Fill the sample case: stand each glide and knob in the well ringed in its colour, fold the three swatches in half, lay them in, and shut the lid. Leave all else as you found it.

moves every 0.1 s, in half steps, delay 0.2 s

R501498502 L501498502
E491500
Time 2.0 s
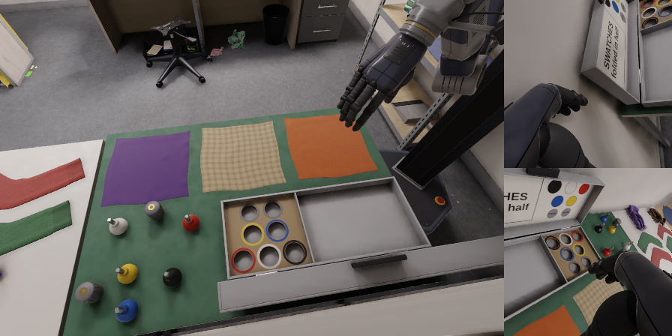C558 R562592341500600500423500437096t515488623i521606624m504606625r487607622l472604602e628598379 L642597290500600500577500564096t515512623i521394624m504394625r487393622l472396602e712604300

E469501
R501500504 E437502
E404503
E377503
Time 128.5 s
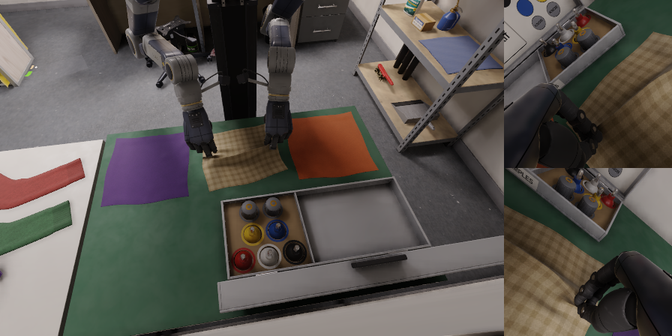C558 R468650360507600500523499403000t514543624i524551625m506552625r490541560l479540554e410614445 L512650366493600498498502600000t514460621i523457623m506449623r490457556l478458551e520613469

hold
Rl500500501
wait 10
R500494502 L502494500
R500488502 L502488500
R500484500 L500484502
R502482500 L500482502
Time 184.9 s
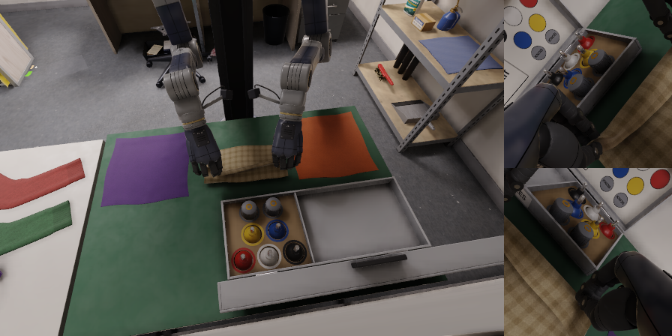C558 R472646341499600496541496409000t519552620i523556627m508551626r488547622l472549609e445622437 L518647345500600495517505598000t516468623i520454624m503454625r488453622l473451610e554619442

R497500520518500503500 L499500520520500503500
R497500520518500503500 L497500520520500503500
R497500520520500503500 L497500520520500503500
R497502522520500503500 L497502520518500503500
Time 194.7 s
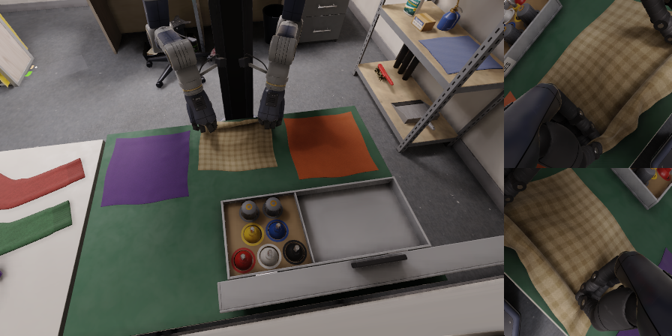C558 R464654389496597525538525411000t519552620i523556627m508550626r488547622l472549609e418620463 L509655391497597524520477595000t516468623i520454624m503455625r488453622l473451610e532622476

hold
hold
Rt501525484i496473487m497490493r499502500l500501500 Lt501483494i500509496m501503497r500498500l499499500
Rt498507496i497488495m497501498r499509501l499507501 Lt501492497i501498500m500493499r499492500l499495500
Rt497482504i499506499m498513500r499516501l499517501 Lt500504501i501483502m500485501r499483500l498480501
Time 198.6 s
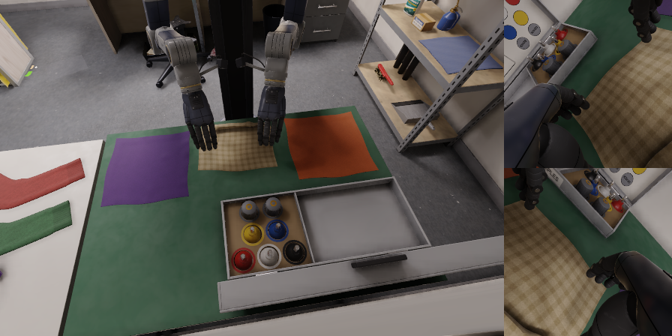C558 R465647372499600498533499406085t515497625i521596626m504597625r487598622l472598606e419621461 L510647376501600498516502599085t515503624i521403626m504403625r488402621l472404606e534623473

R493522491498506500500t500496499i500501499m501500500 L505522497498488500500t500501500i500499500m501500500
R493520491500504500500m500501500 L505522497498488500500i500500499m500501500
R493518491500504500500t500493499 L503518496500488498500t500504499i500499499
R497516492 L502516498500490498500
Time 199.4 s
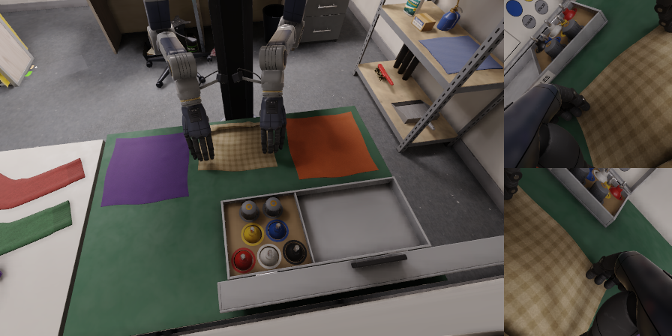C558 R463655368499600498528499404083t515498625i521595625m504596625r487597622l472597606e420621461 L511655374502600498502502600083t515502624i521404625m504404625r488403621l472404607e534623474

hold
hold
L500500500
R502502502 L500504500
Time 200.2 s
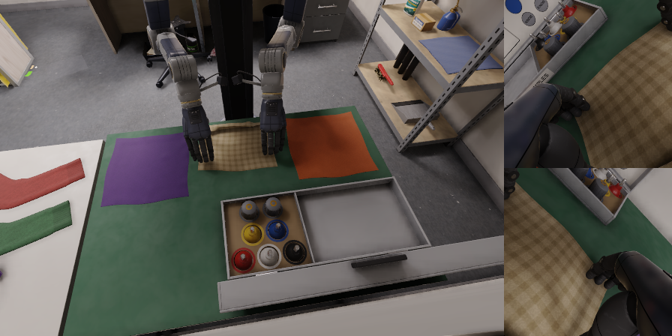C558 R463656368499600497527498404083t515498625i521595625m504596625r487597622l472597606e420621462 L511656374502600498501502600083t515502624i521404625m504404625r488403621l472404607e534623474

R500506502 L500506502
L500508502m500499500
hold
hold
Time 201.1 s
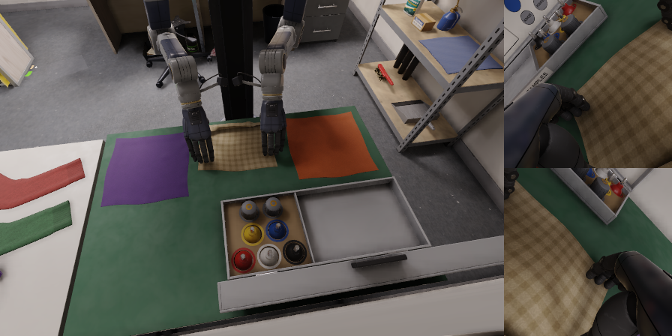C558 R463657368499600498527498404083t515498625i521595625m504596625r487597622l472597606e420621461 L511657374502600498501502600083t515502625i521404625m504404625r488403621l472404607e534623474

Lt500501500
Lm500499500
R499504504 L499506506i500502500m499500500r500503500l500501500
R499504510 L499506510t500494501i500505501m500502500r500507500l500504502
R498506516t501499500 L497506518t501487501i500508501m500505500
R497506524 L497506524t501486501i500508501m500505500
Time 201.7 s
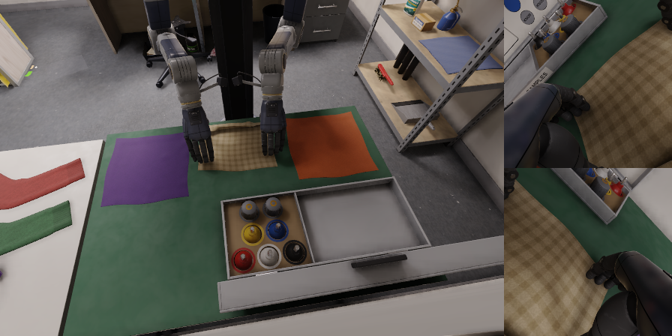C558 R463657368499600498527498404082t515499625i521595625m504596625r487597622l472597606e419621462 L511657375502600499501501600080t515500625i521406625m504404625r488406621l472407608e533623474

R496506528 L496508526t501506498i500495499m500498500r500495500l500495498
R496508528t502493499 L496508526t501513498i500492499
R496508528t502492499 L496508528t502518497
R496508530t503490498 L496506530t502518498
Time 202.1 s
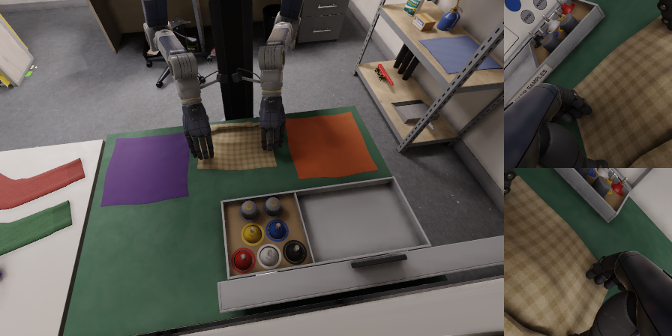C558 R462657372499600497527498404077t514504625i521595625m504596625r487597622l472597606e416620465 L511657379502600498501502600070t513491625i521406626m504405625r488405621l472404607e530621480

R495508532t503488498 L496506530t503517497
R495506532t503487498 L496506530t503513498
R496506530t502487498 L494506529
R496506528 L496504528
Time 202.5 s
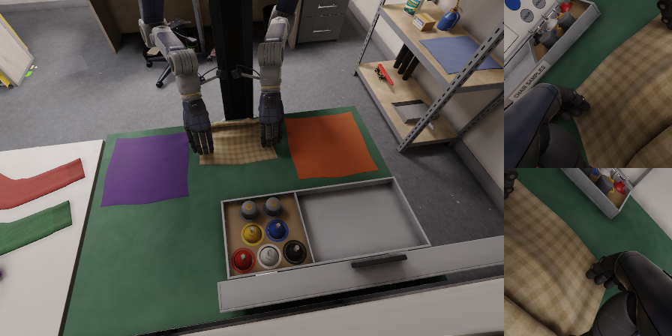C558 R461657377499600498527498404080t515501624i521595625m504596625r487597622l472597606e413618467 L510657383502600498501502600085t515504624i521404625m504404625r488404621l472403606e527620485

R496506526t501493499 L496506526t501502499
R497506524 L497506524t501501500m500503500
R495506520t501496500 L497506522t501501500
R496508516 L497508518t501501500
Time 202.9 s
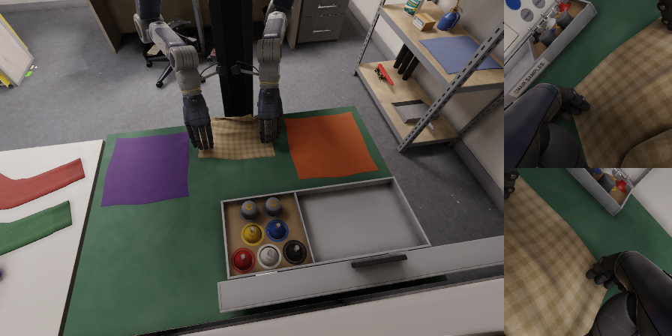C558 R461657381499600498527498404086t516495624i521595625m504596625r487597622l472597606e409616471 L509657388502600498501502600089t515507623i521404625m504403625r488404621l472403606e524617491

R498508514t501496499 L498508514
Rt501495499 Lm500499500
R497508508 L499506508
hold
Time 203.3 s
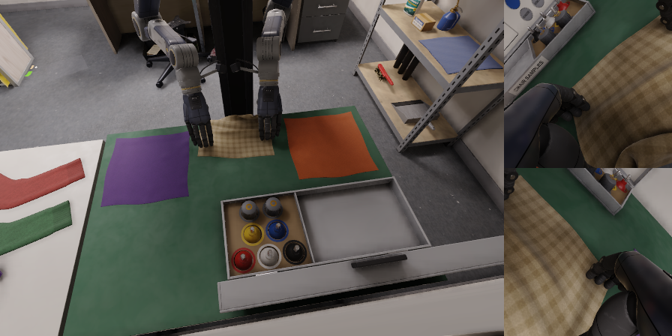C558 R461657383499600498527498404082t515498625i521595625m504596625r487597622l472597606e407614472 L509657390502600498501502600081t515500624i521404625m504405625r488404621l472403606e523616493

Lt502507499
Rt501493498
Rt501492498
hold
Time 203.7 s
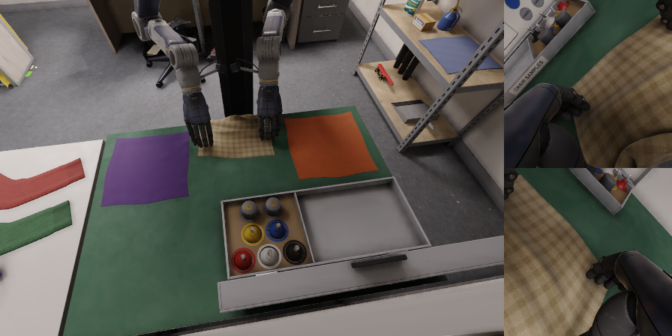C558 R461657383499600498527498404082t515499625i521595625m504596625r487597622l472597606e407614472 L509657390502600498501502600082t515500624i521404625m504404625r488404621l472403606e523616493

Rt501493499
hold
Rt501494499 Lt503507499
hold
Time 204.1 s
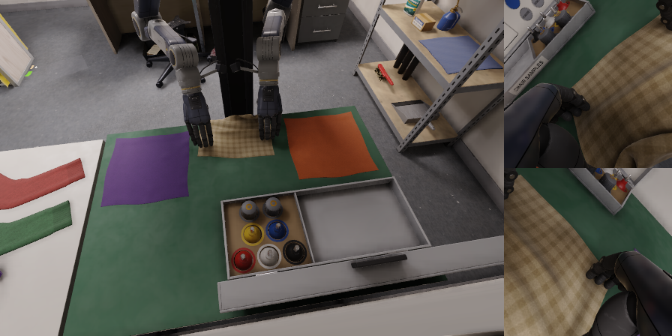C558 R461657383499600498527498404083t515498624i521595625m504596625r487597622l472597606e407614472 L509657390502600498501502600082t515500624i521404625m504404625r488404621l472403606e523616493

hold
Lt503508499
Rt501494499
hold
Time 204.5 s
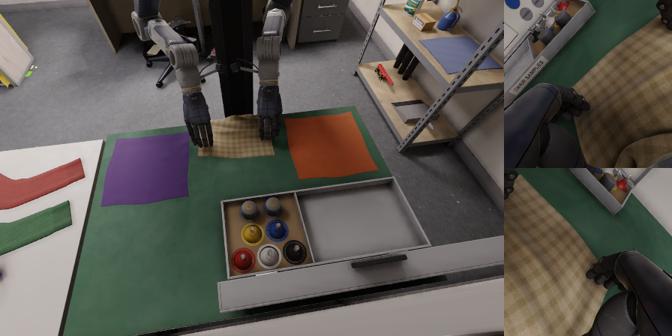C558 R461657383499600498527498404083t515498624i521595625m504596625r487597622l472597606e407614472 L509657390502600498501502600082t515500624i521404625m504404625r488404621l472403606e523616493

hold
Rt501495499
hold
hold
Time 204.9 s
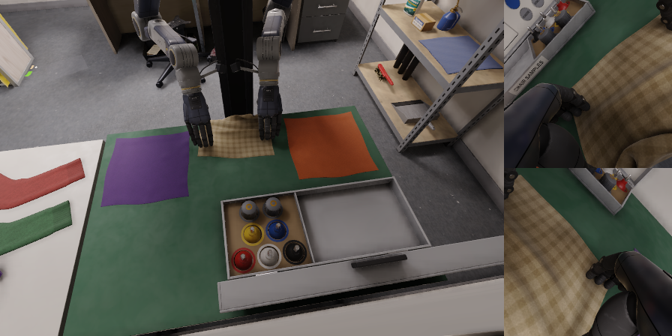C558 R461657383499600498527498404082t515498624i521595625m504596625r487597622l472597606e407614472 L509657390502600498501502600082t515501624i521404625m504404625r488404621l472403606e523616493

hold
Rt501496499
L499506508
Rt501496500 L498506514500498502500
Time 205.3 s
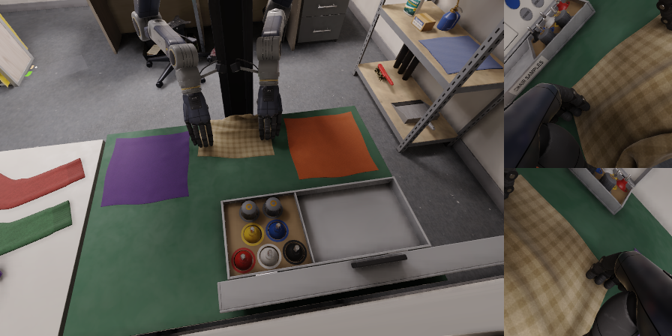C558 R461657383499600498527498404082t515499624i521595625m504596625r487597622l472597606e407614472 L509657390502600498501502600082t515501624i521404625m504404625r488404621l472403606e523616493

Rt501497500 L495506520
L495506523t502507499
Rt501497500 L494506525500500500500
Rt501497500 L496506526502500500500
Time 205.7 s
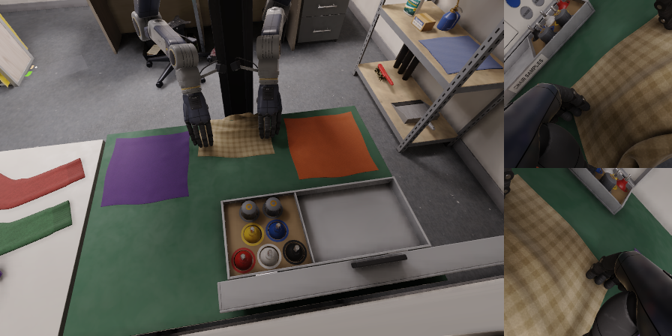C558 R461657383499600498527498404082t515499624i521595625m504596625r487597622l472597606e407614472 L509657392502600498500501600084t516502624i521404625m504404625r488404621l472403606e522615495

L497504522t499498500m500504501
L497504520t498495501
L497506518m501507501
L498508516m501508501
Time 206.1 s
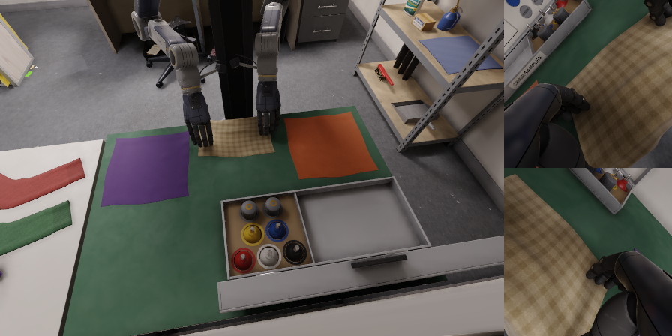C558 R461657383499600498527498404081t515500624i521595625m504596625r487597622l472597606e407614472 L508657396502600498500502600090t517506624i521404625m504399625r488404621l472403606e520612499

Lm501510501
Rt501496500 Lm501511501
L499508508m501512501
Lm501512501
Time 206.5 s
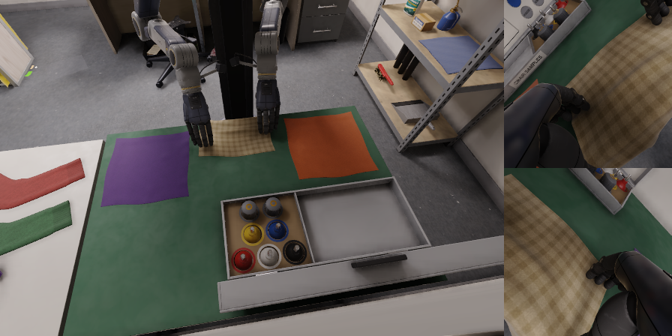C558 R461657383499600498527498404081t515500624i521595625m504596625r487597622l472597606e407614472 L508657398502600497500503600087t515503624i521404625m504399625r488404621l472403606e520610502

Rt501495499 Lm501513500
Lm501514500
hold
Rt501494499 Lm500512501
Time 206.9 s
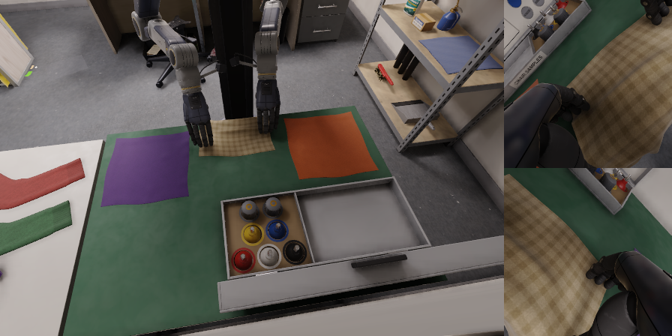C558 R461657383499600498527498404082t515499624i521595625m504596625r487597622l472597606e407614472 L508657398502600497500503600085t515503624i521404625m504403625r488404621l472403606e520610502

hold
hold
hold
L499508506506500501500
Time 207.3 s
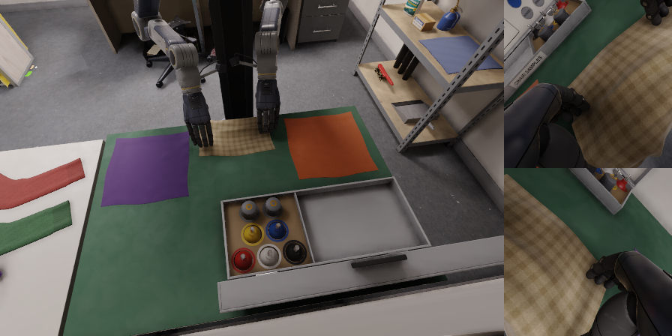C558 R461657383499600498527498404082t515499624i521595625m504596625r487597622l472597606e407614472 L508657398502600497500503600084t515503624i521404625m504404625r488404621l472403606e520610502

R500508502500500500500 L499508506508500501500
R500506500502500500500 L500508502510500501500
R498506498 L500506500512500502500
R499506494 L501508496512500502500
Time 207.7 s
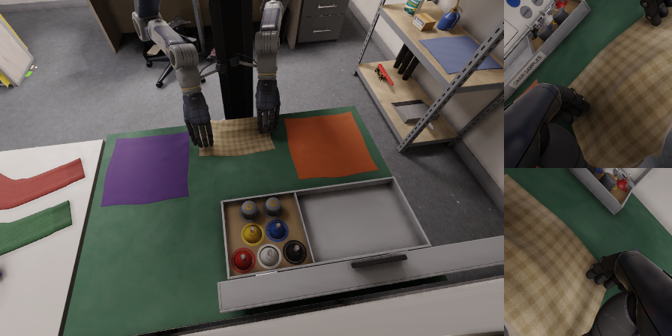C558 R461657383499600499527499404083t515497624i521595625m504596625r487597622l472597606e408615472 L508657397502600499501501600083t515503624i521404625m504405625r488404621l472403606e520611501

R499506490 L501508494510500501500
R500506488502502500500t500499500 L503510494m500506501
R500506486t500502501m500504501 L503510492m500503501
R500506484m500506501 L504508488m499501501
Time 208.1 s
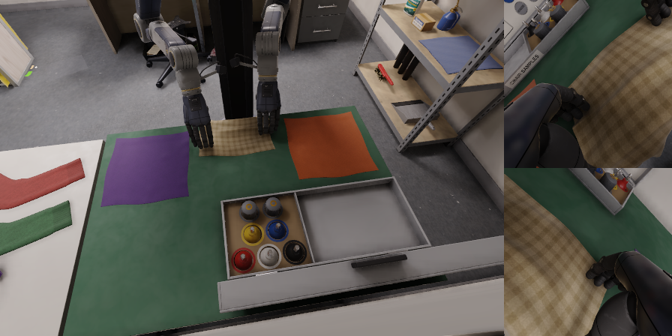C558 R461657382499600499527499404086t516493623i521595625m504592625r487597622l472597606e409615471 L508657395501600502501498600081t515503624i521404625m504410625r488404621l472403606e521613497

R501506482t499504501m500508501 L504508486m499497501
R503506480t499505501m499510501 L505508482m499494502
R503506478t499506501m499511501 L505508480m499489502
R503506476m499511500 L505508477m499486502
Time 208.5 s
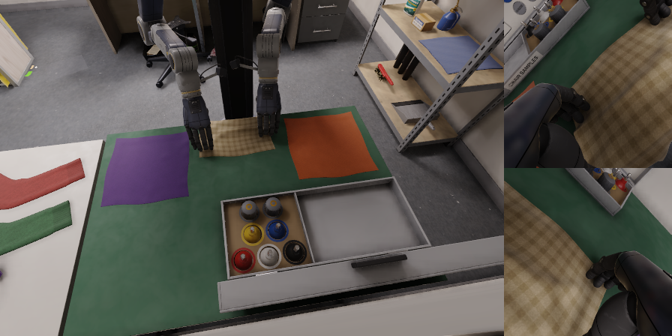C558 R461657378499600499527499404084t515494624i521595625m504591625r487597622l472597606e412618468 L508657393501600503501497600077t515503624i521406626m504417625r488404621l472403606e523616492

R502506474t500505501m500512500 L506508475i500497500m499483501
R502506474 L506506475m499480501
R502506472502500500500m500510499 L506506473m499478500
R504506472t500503500m499510499 L506508473i500501500m499479499
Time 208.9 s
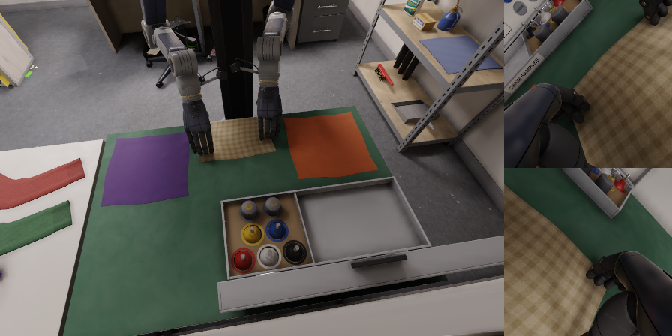C558 R462657375499600499527499404083t515497625i521595625m504594625r487597622l472597606e415619466 L509657389501600504501496600078t515503624i521404625m504416625r488404621l472403606e525618489

R504506470 L506508471m499481499
R502506470 L506506471m499483499
R503506468m500507500 L507506469m499485499
R505504468t500501500 L505506468
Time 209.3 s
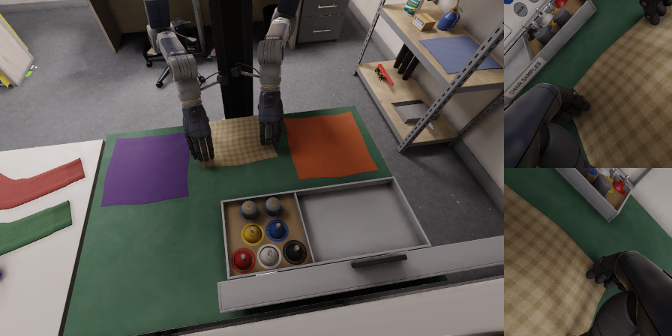C558 R463657369499600499527500404082t515499625i521595625m504598625r487597622l472597606e421621461 L510656383501600504501496600085t515503624i521404626m504402625r488404621l472403606e529621481

R505504468t500501500 L505506468m500494500
R503506468t501500500m500505500 L507506469m500495500
R502506470502500500500t501499500 L506508471m500497500
R501506476 L506508475m500497500
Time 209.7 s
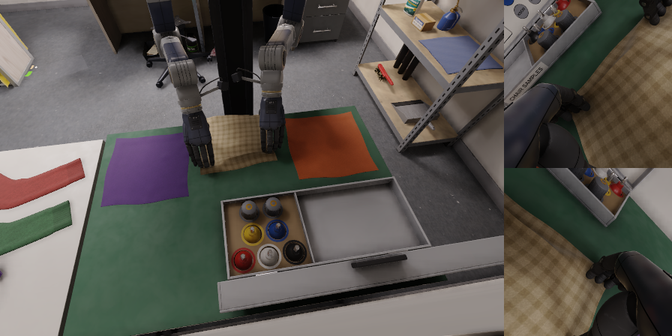C558 R463657363499600499527500404082t515500625i521595625m504598625r487597622l472597606e425623458 L510656377501600503501497600087t515503624i521404626m503398625r488404621l472403606e533623475

R503506480t500499500 L505508480m500495500
R502506486m500506500 L504506486m500493501
Rt500499500
hold
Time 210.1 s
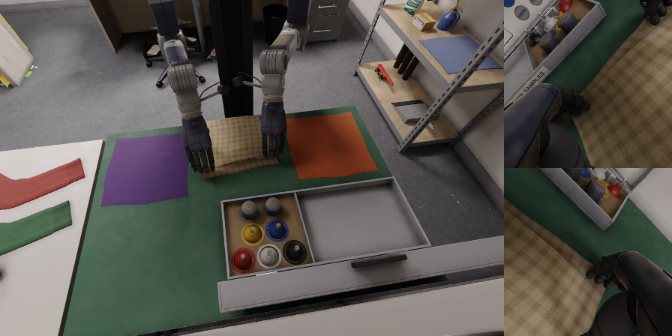C558 R464657359499600500527500404083t515498624i521595625m504596625r487597622l472597606e429623454 L511656373501600503501497600084t515503624i521405626m504404625r488404621l472403606e538624468

Rm499506500 Lm499492500
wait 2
R498500500t500504500i500497500m500501500r500493500l500495502 L502502498t500498500i500501500m499498500r500505500l500504502
R498492500t500513501i500493501m500497500 L502496498t500490501i500505501m500502500l500505502
R500486502t501521501i500489501m500493500l500496502 L500492498t500496501i500502500m500501500
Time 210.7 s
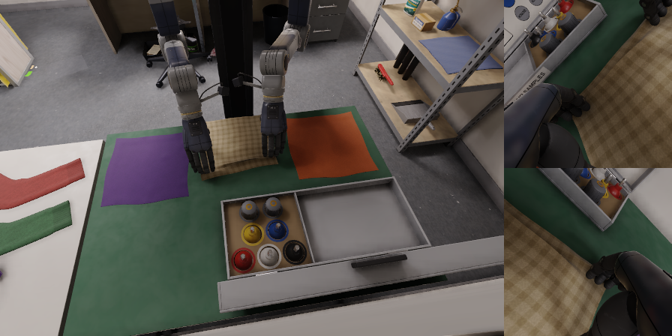C558 R464657358499600500527500404083t515498625i521595625m504596625r487596622l472597606e430624454 L511656373501600503501497600083t515503624i521405626m504405625r488404621l472403606e539624468

R501484508t500496500i500502500m500498500r500504500l500503499 L499488504t500489501i500506501m500504500r500503500l500502501
R497488518 L499490508498498500500t500504499i500498499m500500499r500496500l500496499
Lm500499500
hold
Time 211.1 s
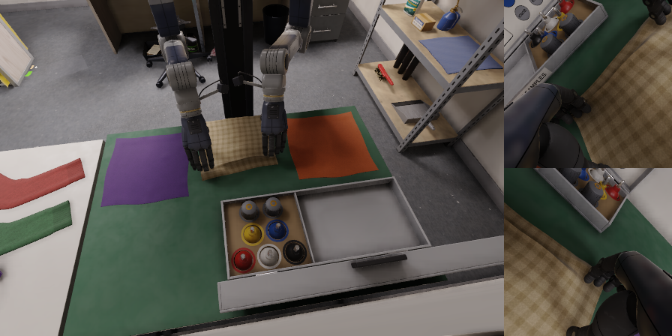C558 R464654359499600500527501404069t515507626i521590626m504593625r487593622l472594607e430624453 L511655372501600504500496600070t515494626i521410626m504407625r488410621l472408608e540624466

Rt500499499
hold
R500502502 L500502502
R500504502 L499504504
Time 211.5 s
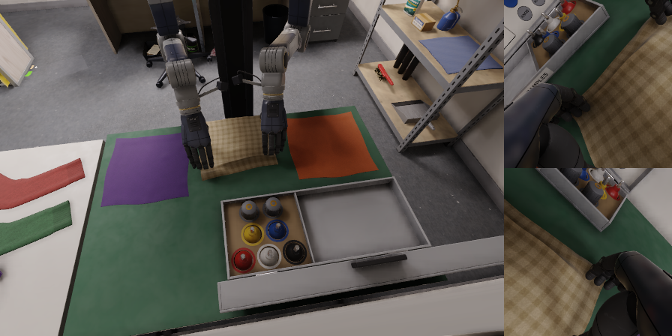C558 R464654360499600500527501404079t515500624i521594626m504594625r487595622l472596607e429623454 L511655373501600504500496600080t515500624i521406625m504405625r488405621l472406608e539624467

R500506502 L499506504
R500508502 L502508502
R500508502 L502508500
R500506502 L500508500
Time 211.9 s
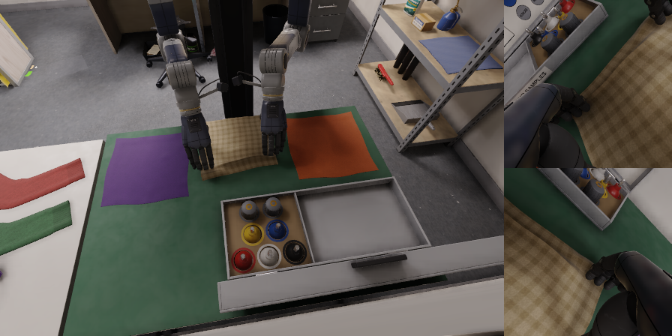C558 R463656360499600501527501404080t515500624i521594626m504594625r487595622l472596607e429623455 L511656373501600504500496600080t515500624i521406625m504405625r488405621l472406607e538624468

R500506502 L500508502
R500506502
R500508502 L499508504
R500510502
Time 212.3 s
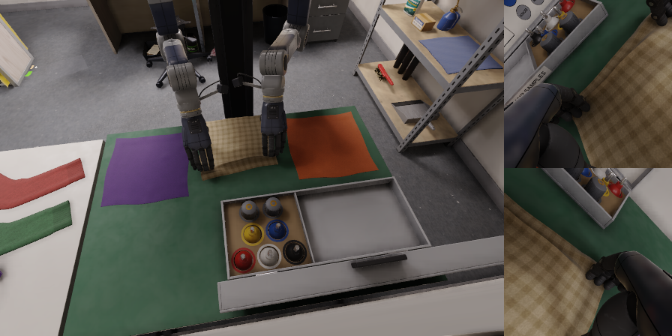C558 R463657360499600500527500404080t515500624i521594626m504594625r487595622l472596607e428623455 L511657373501600503500497600080t515500624i521406625m504406625r488405621l472406607e538624469

R500510502
hold
Rm500501501 L500508502
R500508502
Rt500500501i500501500
hold
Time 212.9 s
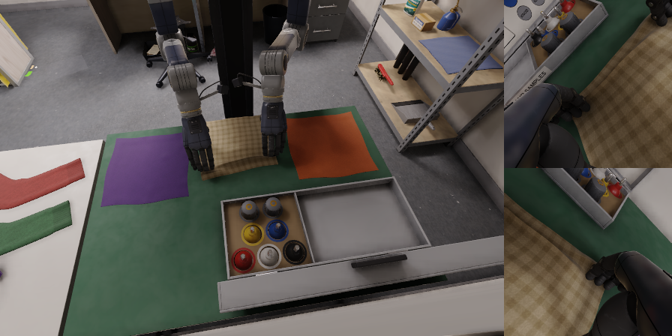C558 R463657360499600499527500404080t515499624i521594626m504594625r487595622l472596607e428623455 L511657373501600502500498600080t515500624i521406625m504406625r488405621l472406607e538624469

hold
R500502502t500498500i500502500m501504501r500502500l500501499 L499502504t500502500i500498500m500496501r500498500l500496498
R499496504t500497500m501505501 L499496504
R499490506m501505501 L499492504t500502500
R499488510 L499490504m499497501
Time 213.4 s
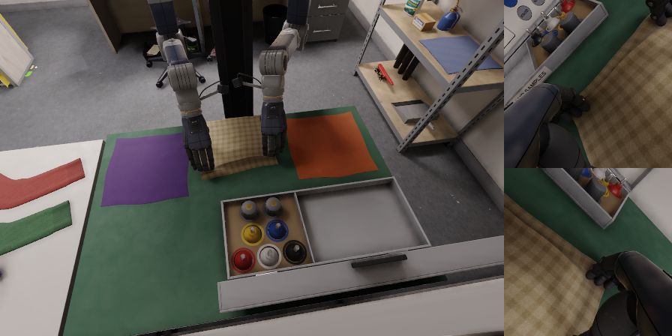C558 R463657360499600500527500404082t515499625i521596626m504595626r487596622l472595607e428623455 L511656373501600503500497600082t515502624i521405625m504405625r488404621l473406607e538624469

R497490520m500500499 L499492508498498500500m500499500l499497499
R496494528t500501500m500498499 L500494512m500501499
R494498529498500500500 L498498512496498499500
R494500527 L501498510496496499500
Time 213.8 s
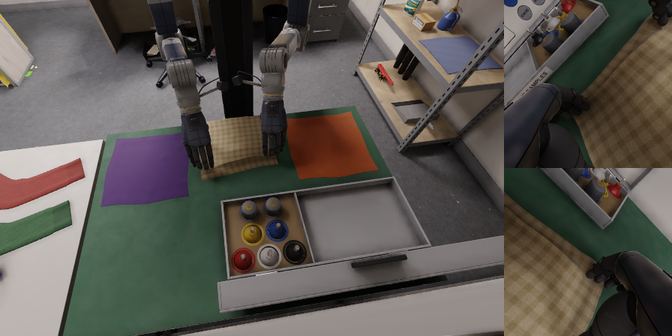C558 R463655362499600500527501404086t515496625i521596626m505599626r487597622l473594607e427623456 L511655373501600503499497600085t515503624i521404625m504402626r488403621l473405607e538624469

R497502518 L499502506
R499504508 L499504504
R500506502 L500508502
R500508502 L502508502
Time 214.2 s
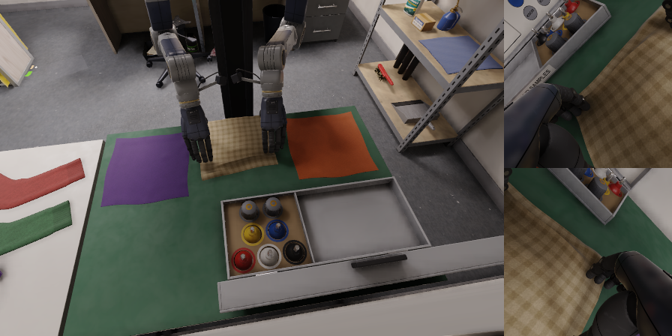C558 R462655367499600500527500404084t515497625i521596626m505597625r487597622l473594607e422622461 L511655375501600501497499600085t515503624i521404625m504403625r488403621l472403606e535623473

hold
L500502502498500500500
R500500502
hold
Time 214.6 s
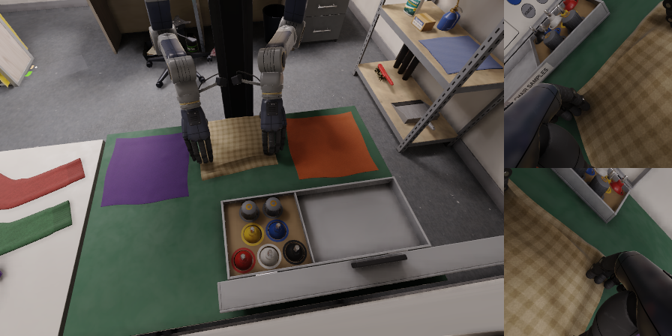C558 R462656367499600500527500404084t515497625i521596626m505597625r487597622l473594607e421622461 L511656375501600501497499600085t515503624i521404625m504403625r488403621l472403606e534623474

hold
hold
R502502502 L500500502
R502504502498500500500 L500504502498500500500
R500508502496498499500r500498500l500502499 L500506502
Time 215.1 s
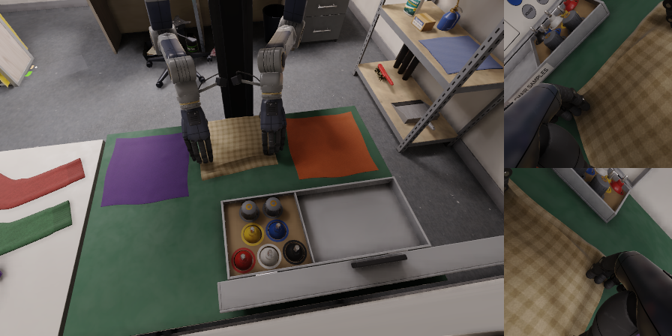C558 R462657367499600500527500404084t515497625i521596626m505597625r487597622l473594607e421622461 L511657375501600500497500600085t515503624i521404625m504403625r488403621l472403606e534623474

R500510502t501509501i500495501m500497500r500495500l500499500 L500506502498500500500
Rt501518501i500491501m500495500 L502508502
Rt501521501i500490501m500494500r500497500
R498508500t501517501i500494500r500498500l499502499
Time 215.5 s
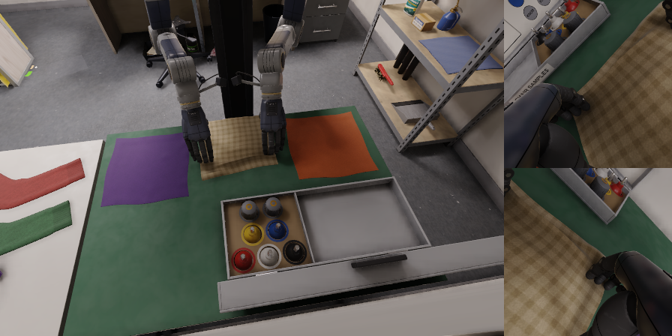C558 R462657368499600498528499404082t514498625i521594626m504595625r487593622l473591609e421621462 L511657375501600499497501600085t515503624i521404625m504403625r488403621l472403606e534623475

Rt501511501i500498500m500498500r500497500l499502500 L500508500m500501501
R500506498t501508500i500500499r500497500l499501500
Rt501506500i500501499 Lt499500500m500501501
Rt501504500i500502500r500498500
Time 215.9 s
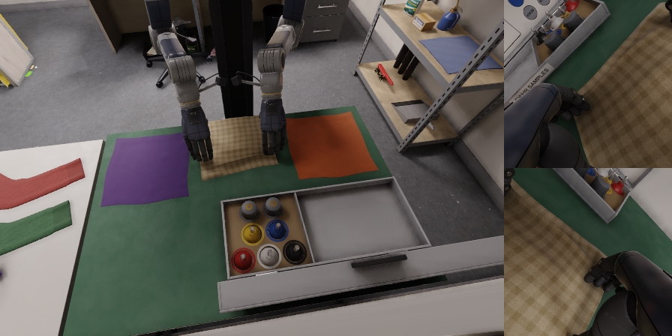C558 R462657368499600499528499404075t515501625i521589626m504591625r487590622l473590609e421621462 L511657375501600499497501600085t515503624i521404625m504403625r488403621l472403606e534623475

Ri500501500m500499500r500497500l500498500
hold
Rt501504500
Lt499499500
